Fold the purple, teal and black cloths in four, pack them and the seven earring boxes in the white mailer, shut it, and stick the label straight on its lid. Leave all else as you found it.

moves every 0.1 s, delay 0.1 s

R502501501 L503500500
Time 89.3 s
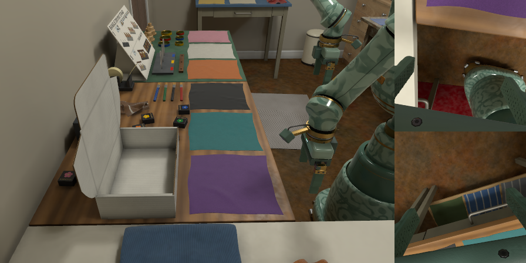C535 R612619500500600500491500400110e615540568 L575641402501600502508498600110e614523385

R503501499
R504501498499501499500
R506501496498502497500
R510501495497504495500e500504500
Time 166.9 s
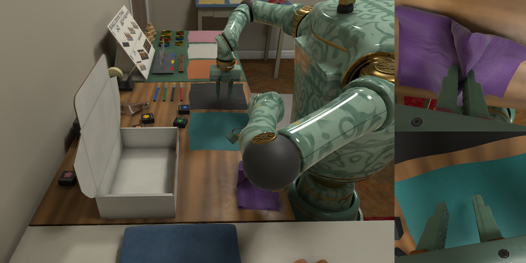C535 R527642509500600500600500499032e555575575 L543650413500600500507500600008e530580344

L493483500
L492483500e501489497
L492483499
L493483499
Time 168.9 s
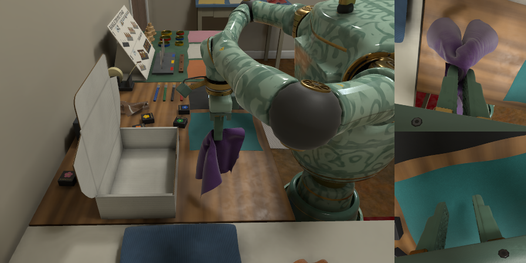C535 R527642509500600500600500499032e555575575 L513612406500600500499500600008e536555337

hold
hold
hold
hold
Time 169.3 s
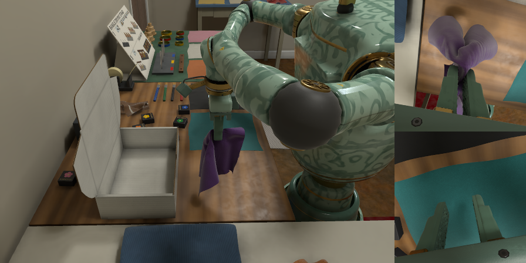C535 R527642509500600500600500499032e555575575 L513612406500600500499500600008e536554337

hold
hold
hold
hold
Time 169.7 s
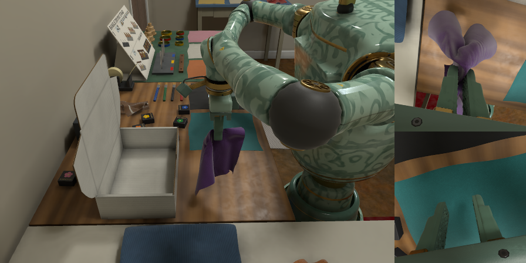C535 R527642509500600500600500499032e555575575 L513612406500600500499500600008e536554337

hold
hold
hold
hold
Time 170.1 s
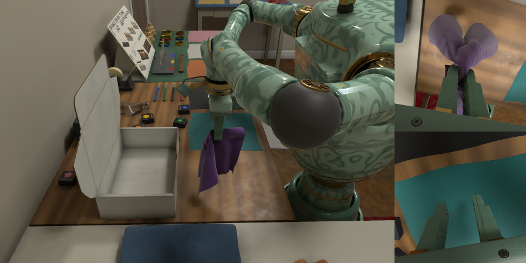C535 R527642509500600500600500499032e555575575 L513612406500600500499500600008e536554337

hold
hold
hold
hold
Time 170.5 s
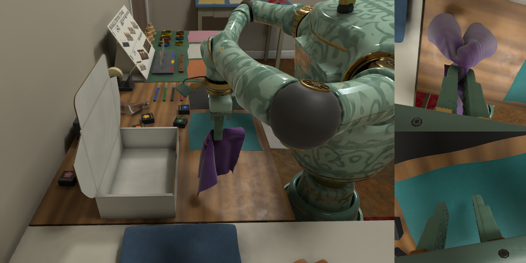C535 R527642509500600500600500499032e555575575 L513612406500600500499500600008e536554337

hold
hold
hold
hold
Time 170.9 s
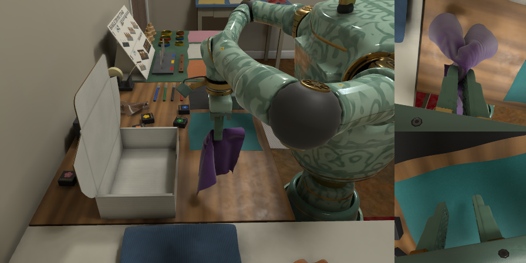C535 R527642509500600500600500499032e555575575 L513612406500600500499500600008e536554337

hold
hold
L495501506
L491502513
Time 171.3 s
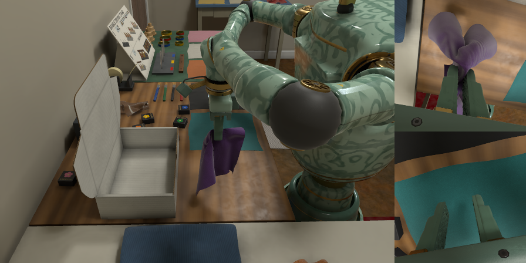C535 R527642509500600500600500499032e555575575 L513612406500600500499500600008e536554337

L489502516
L489501515
L489501514
L491502514500500500500e490505513
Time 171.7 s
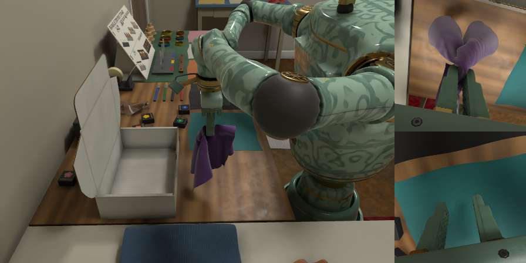C535 R527642509500600500600500499032e555575575 L509613412500600500499500600008e532555343

L499508509
L507514503
L512516499
R501499500 L513516499
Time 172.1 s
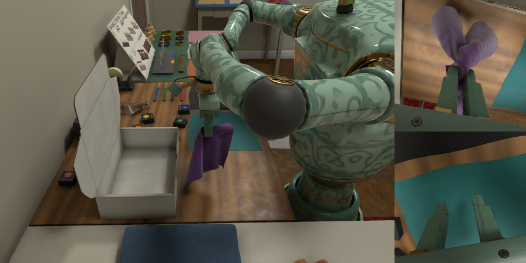C535 R527642509500600500600500499032e555575575 L508618416500600500499500600008e529557347

L512516500
L512516500
L513515500
L515514500
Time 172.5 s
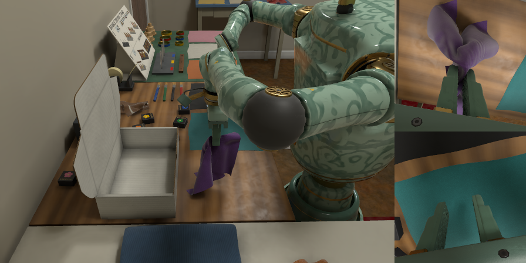C535 R527642509500600500600500499032e555575575 L514625416500600500499500600008e529561345

L516513500
L516513500
L516514500
L516513500
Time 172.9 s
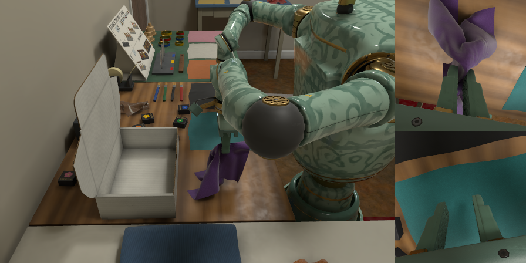C535 R527642509500600500600500499032e555575575 L520631416500600500499500600008e529565345

L516513500
L516513500
L516512500
L516511500
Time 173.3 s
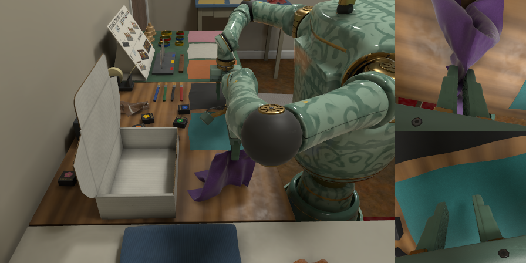C535 R527642509500600500600500499032e555575575 L527637416500600500499500600008e529568345

L516511500
L515511500
L515511500
L515510500e500511501
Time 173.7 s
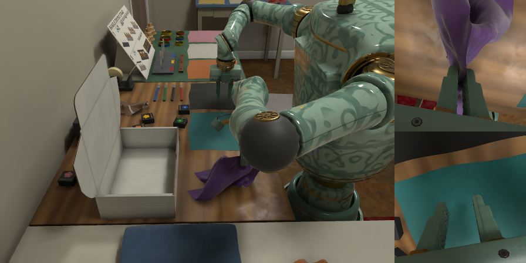C535 R527642509500600500600500499032e555575575 L534643416500600500499500600008e528572345

L514509500e500511501
L512507500
L511507500
L511507500
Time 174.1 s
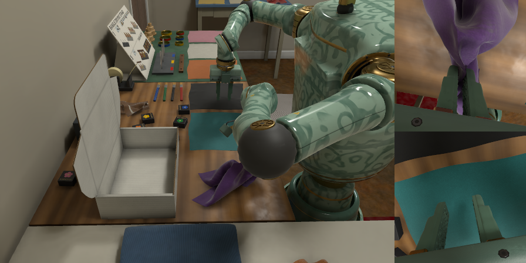C535 R527642509500600500600500499032e555575575 L539646416500600500499500600008e528576346

L511507499
L510506500
L506504500
hold
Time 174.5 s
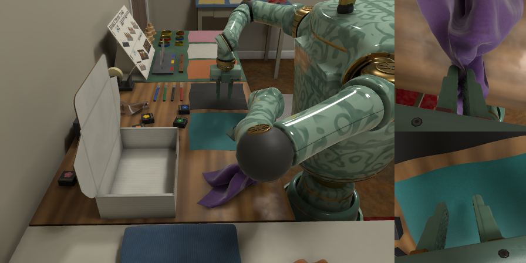C535 R527642509500600500600500499032e555575575 L544650416500600500499500600008e528579347

hold
hold
L502503500
L505507500
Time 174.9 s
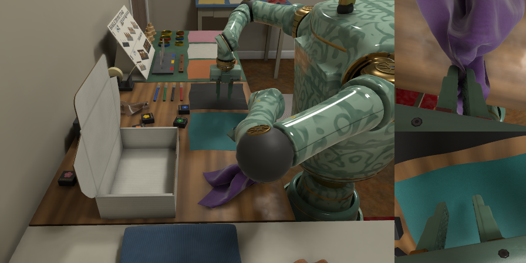C535 R527642509500600500600500499032e555575575 L544650415500600500499500600008e528579347

L506508500
L505507500500500500512
L503504500
L501502500
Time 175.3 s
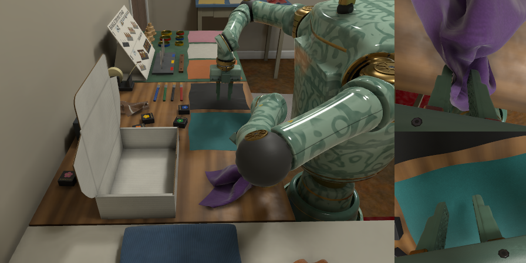C535 R527642509500600500600500499032e555575575 L546653415500600500499500600020e528582347

hold
L500499500500500500520
hold
L500498500
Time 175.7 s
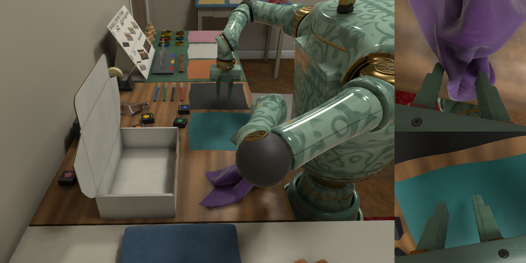C535 R527642509500600500600500499032e555575575 L546653416500600500499500600040e528582347

L497491498
L494483497
L493480496
L492479496
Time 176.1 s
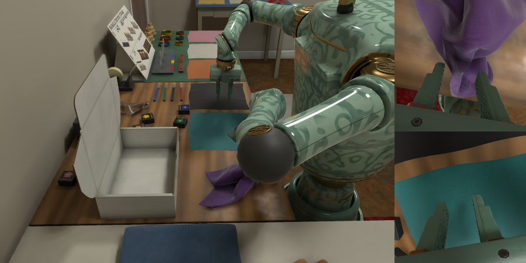C535 R527642509500600500600500499032e555575575 L544648415500600500499500600040e528579346

L492479496
L492481496500501500500
L491489495500508500500
L489496493500515500497
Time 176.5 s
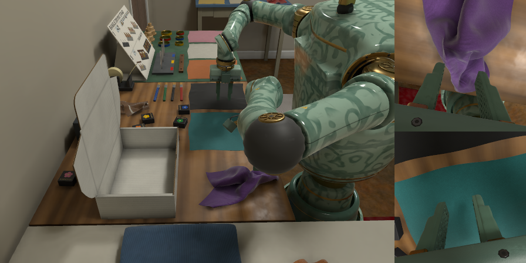C535 R527642509500600500600500499032e555575575 L540640413500600500501500600040e530571343

L488500492500518500500
R500500497 L488501492500519500500
R498499483 L489501492500519500500e507506492
R495499468 L488500492500519500500e507507492
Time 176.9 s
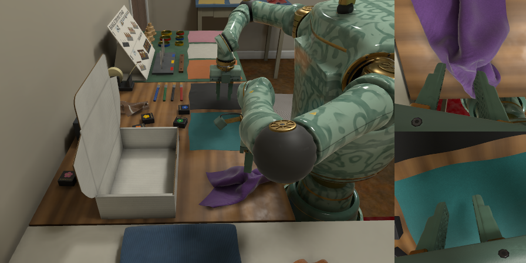C535 R527642508500600500600500499032e555575574 L536640410500600500525500597037e533572339

R494499460 L488500492500519500500
R494499459 L488501492500518500497
R495498461 L488500492500518501500
R495498461500500500497 L488500492500519501497
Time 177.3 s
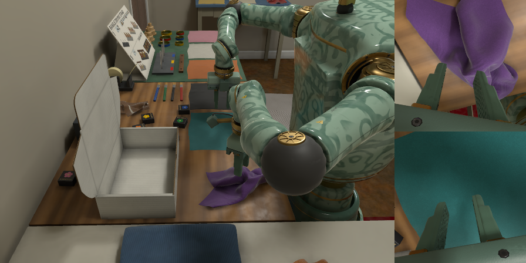C535 R524642490500600500600500499032e539575562 L529640406500600500555500584034e535574335

R495499460 L489500492500519500500
R495499460 L488501492500519500500
R495499461 L488500493500518500500
R495499461 L489500493500518500497
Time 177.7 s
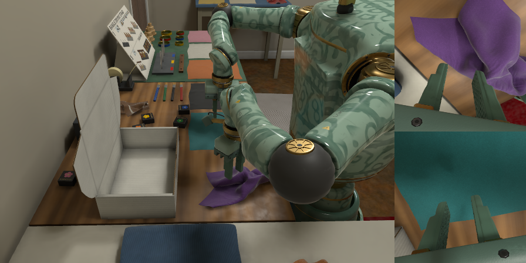C535 R522642475500600501600500499029e526574546 L525641403500600500574500567033e538576333

R494498460 L489500492500519500500
R494498460 L488500492500519501500
R495499460 L488500492500519501500
R495499461499500501497e493505464 L488501492500518500500
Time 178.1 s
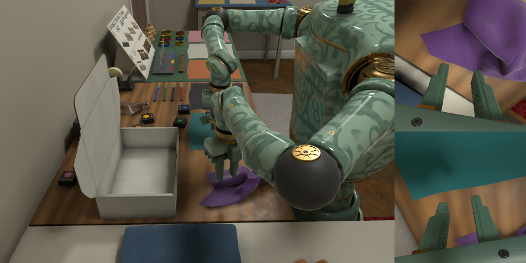C535 R519641455500600501600500499029e519574528 L519641399500600500592500540030e540577331

R495498461499500501497 L488500493500518500500
R495499461 L489500493500519500496
R495499461 L489500492500519500500
R495499464 L489500492500517500500
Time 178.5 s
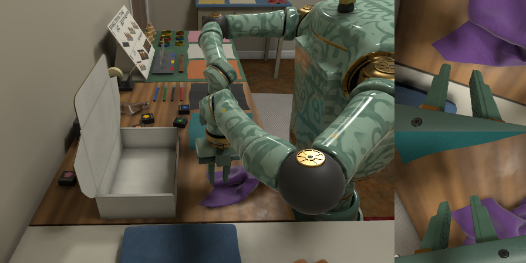C535 R516641438500600501600500499026e516575511 L513641396500600500599500512026e541578330

R497499478 L494500496500510501500
R499499493
L500499501500501500500
L500499500500500500500
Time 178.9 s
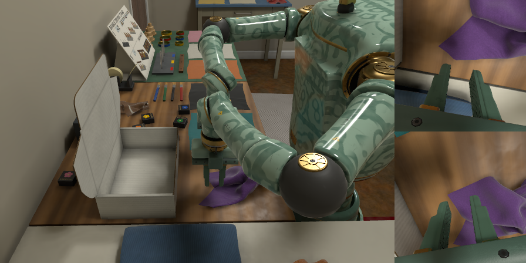C535 R515641430500600501600500499026e516575501 L511641394500600500600500499026e542579329

hold
hold
hold
R500506497500496500500 L499506501500506500500
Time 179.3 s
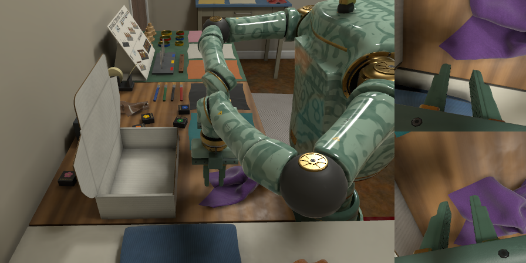C535 R515641430500600500600500499026e516575502 L511641394500600500600500499026e542579329

R499513494500493500500 L498513501500512500500
R499516493500493500500 L497516501500513500500
R499515493500493500500 L497515501500513500500
R499515493500493500500 L498514501500514500500
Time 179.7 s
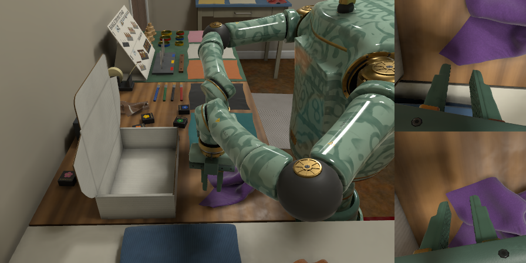C535 R514646427500600500600500508026e517579499 L509647394500600500599500483026e542582330

R499515494500493500500 L498515501500514500500
R499515494500493500500 L497515501500513500500
R499514494500493500500 L497514501500513500500
R499512496 L499511501500508501500
